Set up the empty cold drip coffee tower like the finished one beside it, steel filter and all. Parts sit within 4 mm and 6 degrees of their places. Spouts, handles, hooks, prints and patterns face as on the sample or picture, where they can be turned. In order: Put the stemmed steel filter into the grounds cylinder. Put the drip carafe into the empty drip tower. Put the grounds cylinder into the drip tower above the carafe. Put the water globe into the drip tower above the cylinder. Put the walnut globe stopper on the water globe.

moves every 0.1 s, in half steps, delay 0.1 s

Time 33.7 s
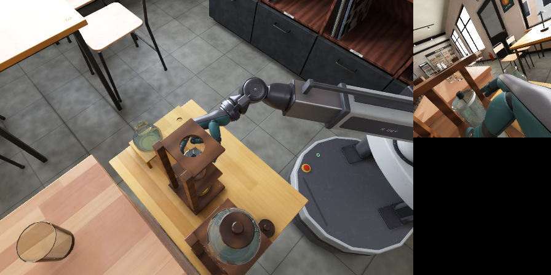C562 R490646319477538410403500524076t515501622i523593622m506592623r491530575l483532565e553635356

R473490543511502497500l500501502
R450490538520504496500l500500502
R429490538527504494500l500500503
R416492537531504493500l500500502
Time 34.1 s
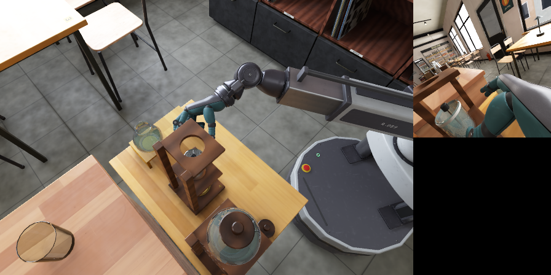C562 R484644329477546414403500526075t515502622i523592622m506593623r491531578l482532568e547629362

R411492536532506491500
R410494532533506490500l500500501
R411498531533506490500
R419504527531506493500
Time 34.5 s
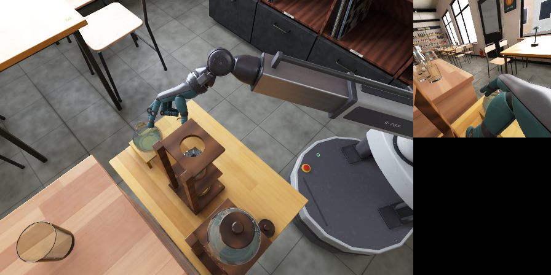C562 R465643338479566428404501529075t515502622i523592622m506593623r491531578l482532570e527619364

R430510521527504494500
R448518516520504496500
R465520512514504496500
R483512504
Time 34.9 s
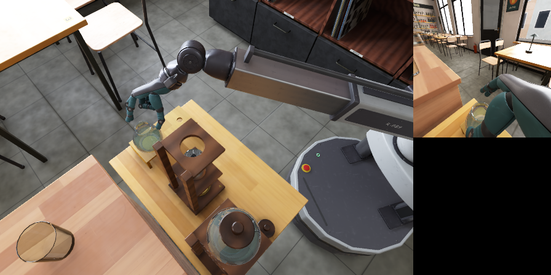C562 R450645344481580443405500532075t515502622i523592622m506593623r491531578l482532570e511614363

R494504500
hold
hold
R500518497t500502500i500498501m500499500
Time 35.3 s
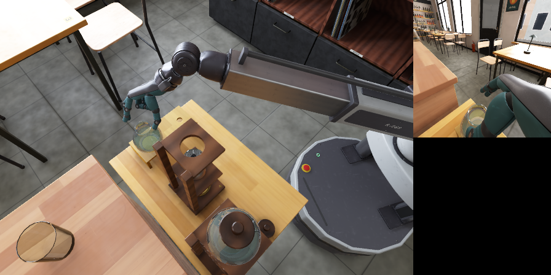C562 R448647345481582446405500533075t515502622i523592622m506593623r491531578l482532570e509615362

R500534497t500505500i500495501m500496500
R501536499
R500530500t500504500i500496501m500496500
R500518500m500495500
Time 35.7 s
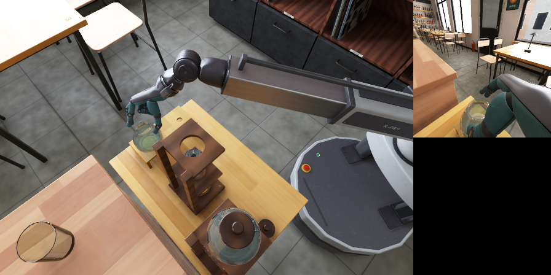C562 R448653344481582446405500533067t515506622i523588623m506589623r491531578l482532570e509620362

Rt500502500
Rt500502500
hold
Rt500503500i500498500m500498500
Rt500506500i500504500m500495500
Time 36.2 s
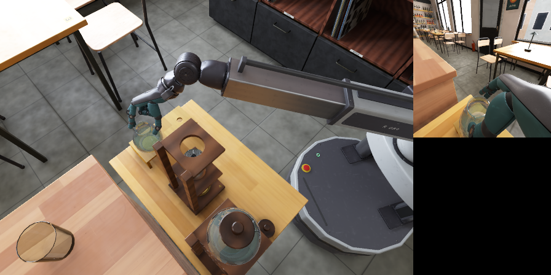C562 R448655344481582446405500533061t515510622i523586623m506585623r491531578l482532570e509622362

Rt500509500m500492500
Rt500510500m500490500
Rt500496500m500494500
Rt500495500m500499500
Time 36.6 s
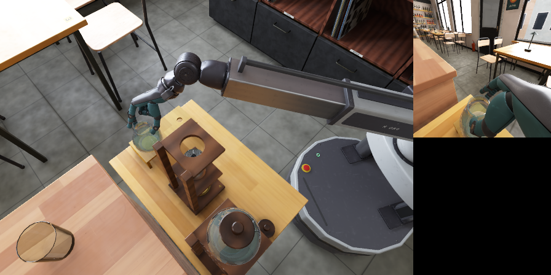C562 R448655344481582446405500533052t515516623i523590623m506577624r491531578l482532570e509622362

Rt500504499i500496501m500496499r500500498l500500499
Rt501516497i500491501m500491497r500499496l501499497
Rt502522495i499488501m500488496r500499496l502499496
Rt501519496r500499496l502499496
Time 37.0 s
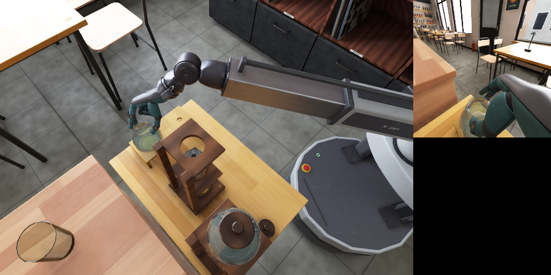C562 R448655344481582446405500533047t515517622i523584624m506575623r491531576l482531568e509622362

R499498499t501517496m500486496r500499496l501499496
R499492499r500499496l501499496
R500482500i500497500m499484496r500499496l501499496
R500470500r500499496l501500497
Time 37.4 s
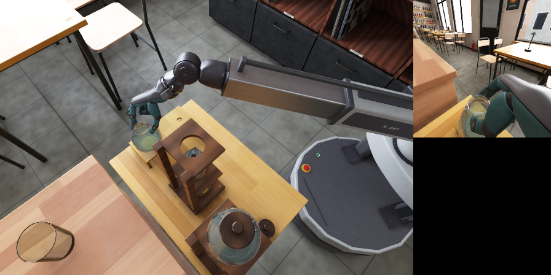C562 R448654344481582446405500533044t516519622i523579624m506576623r492530572l484530562e509621362

R499462501r500499496l501500498
R499454501t500517496r500499496l500500498
R500452500
R500460500r500500496l500501499
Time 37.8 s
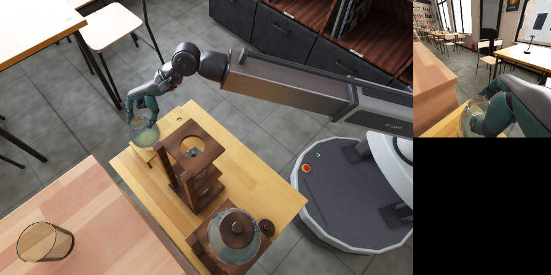C562 R448645344481582446405500533043t516518622i523578624m505575623r492528568l484530559e509615362

R500470500
R500484500
Rr500500497l500501499
hold
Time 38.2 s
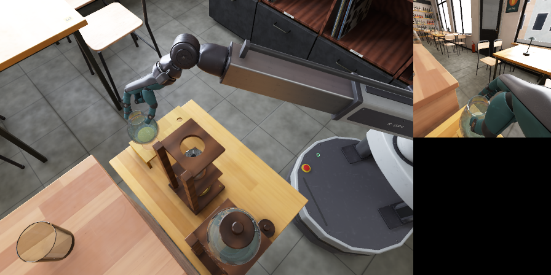C562 R448640344481582446405500533043t516518622i523578624m505575623r492528566l483531557e509609362

hold
R508480497
R516460491
R523438486
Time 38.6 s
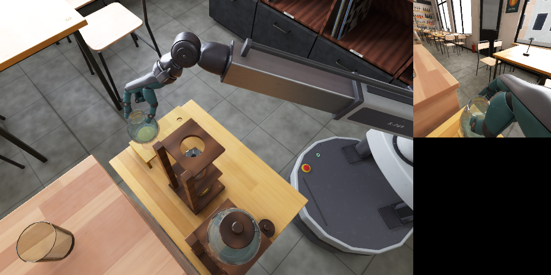C562 R449638344481582446405500533043t515518622i523578624m505575623r492528564l483531556e509608362

R529426483t499517496m501485496
R534414480
R537408477500500500500
R537404477
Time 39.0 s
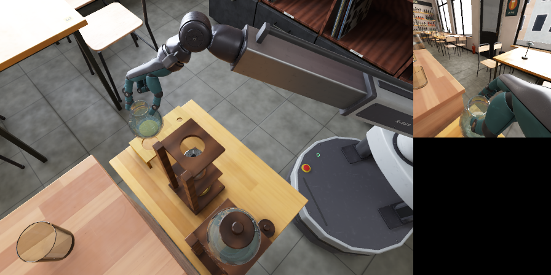C562 R456621339481582446406500533043t514518622i523578624m506575623r492528564l483531556e515594358

R538404475
R538406475499500501500
R538408472
R541410469
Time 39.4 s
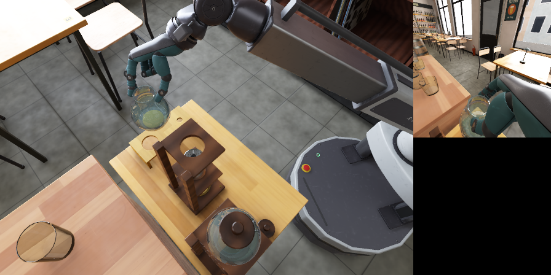C562 R465600334480582446406499533043t514518622i523578624m507575624r492528564l483531556e523576353

R543416466501498501500
R543430464
R542446462
R543462461
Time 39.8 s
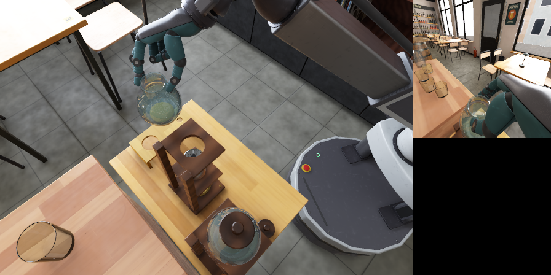C562 R475583326480582446405498533043t514518622i523578624m507575624r492528564l483531556e531561347

R544478459
R543492458499500501500
R542502459t502517496m499484495
R535512467
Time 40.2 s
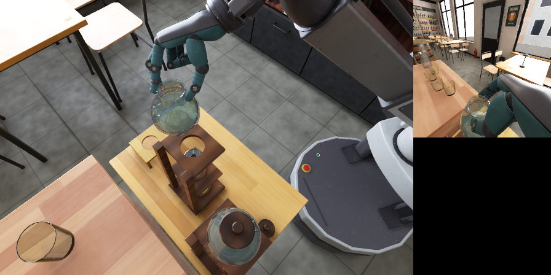C562 R484579317479582446406497533043t514518622i523578624m507575623r492528564l483531556e540557339

R525520474
R515530484
R505536494
R500536500
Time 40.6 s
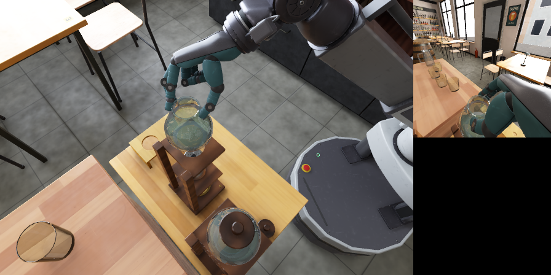C562 R490585312479581446406497533043t515518622i523578624m505575623r492528564l483531556e547561334

R499530501
R499518501
hold
hold
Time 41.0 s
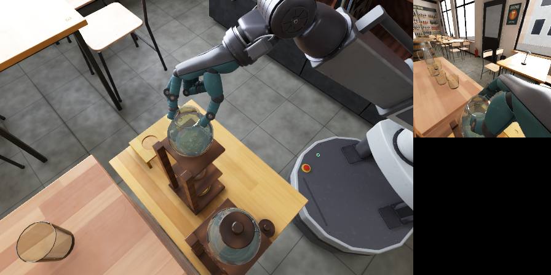C562 R490591312479581446405497532043t515518622i523578624m505575623r492528564l483531556e547567334

hold
R500502500
R499506501499500501500t499517496
R499514501
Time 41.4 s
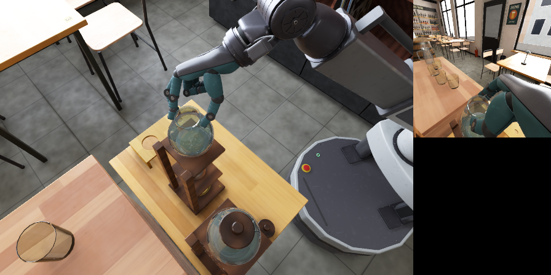C562 R490591312479581446405497532043t515518622i523578624m505575623r492528564l483531556e547568334

R499520501
R500518500
R500514500
R499508501
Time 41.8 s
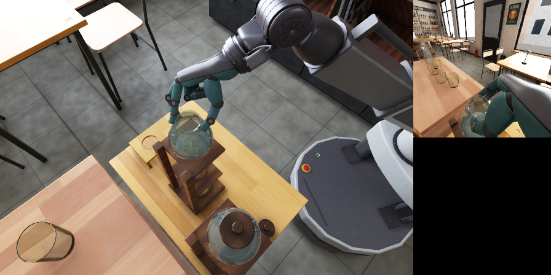C562 R490595312479581445405497532043t514518622i523578624m505575623r492528564l483531556e548572334

R499502501
hold
hold
R500502500t500509499i500499500m500492498
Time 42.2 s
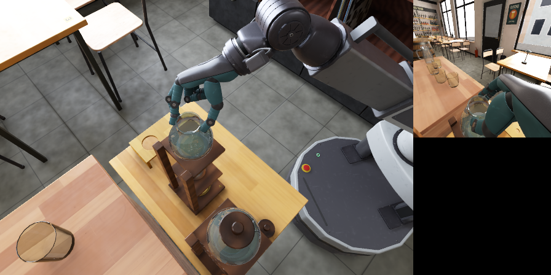C562 R489596312479581445405497532043t514518622i523578624m505575623r492528564l483531556e548573334

Rt501500500i499500500m501500500r500500499
Rt500499500i500501500m500501500r500500499
R499502501r499500500
Rt499500500i500501500m500501500r499500500
R497498500t499499500i500502500m500501500r500500501l500500501
R497478500t499495500i500505500m500505500
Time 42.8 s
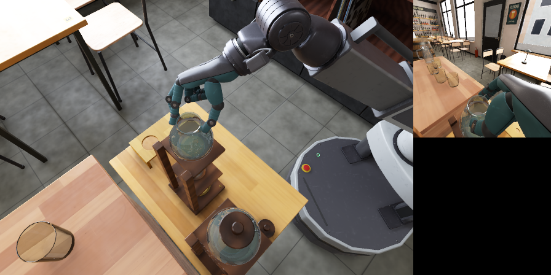C562 R490596312479581445405497532047t515516622i523580624m505577624r492528565l483531556e548573334

R500458500i500503500m500504500
R507454498503500500500t500496500i500504500m500504500r500500503l500500504
R518462495503502500500i501505500m500504500r500500505l500500505
R535472488504504498500t501499500i501505499m501503499r500502508l500500506
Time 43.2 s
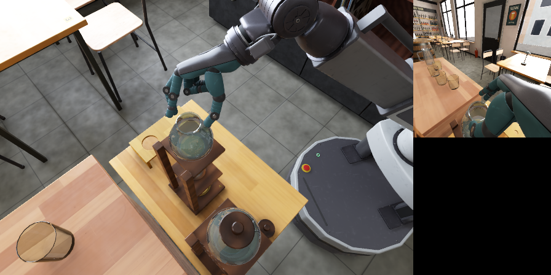C562 R490589312479582446405497532056t514512622i523584624m506582624r492528566l483531557e548566333

R550482483508504497500l500501509
R561496480510504495500r499502506l500501509
R567510476510506495500r499501503l500501505
R560526475511506494500i500499500r500501502
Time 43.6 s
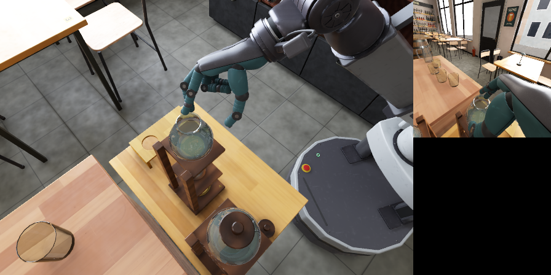C562 R501585308479585451407497535061t515511622i524589623m506584623r492530575l482532567e558562328

R550542475511504494500i500498500l500501502
R541564472511504494500i500498500r500500501
R538580470514506494500i500498500
R534588468515506492500i500498500l500500501
